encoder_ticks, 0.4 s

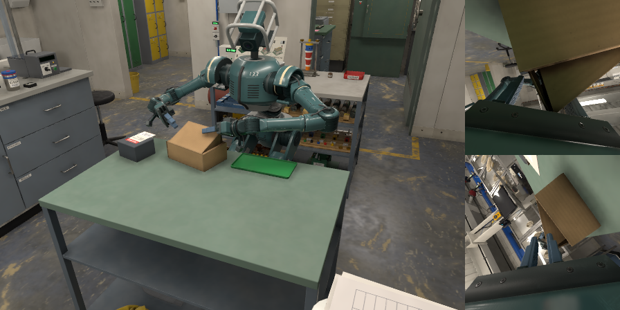R joints 35 55 -37 107 -53 42 -128, 484 -124 123, 30 94 -15, -42 -2 -91, 18. L joints 70 59 -79 112 -43 33 -92, 448 66 114, 15 -94 -31, 89 -2 46, 73. Torso joints 251. Base. Camera 1468 1010 706, -69 -56 -45, -62 78 -3
2451,2677,1631,3269,1443,2525,587,18,2849,2721,1152,3321,1557,2425,997,73,251,0,0,2048

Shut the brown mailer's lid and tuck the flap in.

2451,2677,1630,3270,1441,2524,589,18,2928,2715,1071,3330,1515,2460,1203,90,251,0,0,2048
